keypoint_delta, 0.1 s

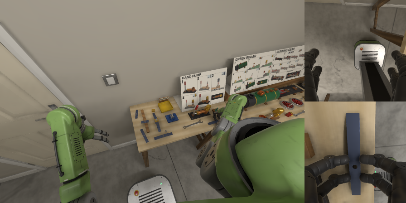R 521 766 429, 0 100 -1, 23 -1 -97, 15, tips 18 -16 130, 18 14 130, -18 15 130, -18 -16 131. L -322 596 210, 0 100 0, 95 0 30, 126, tips 18 74 147, 18 -74 147, -18 -74 147, -18 74 147. Base. Camera 775, 0 77 64, 100 0 0

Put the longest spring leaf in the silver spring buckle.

R501485500503501487496501515t500501499i500495497m500496498r500505498 L500500500500500500500500500 B500500500
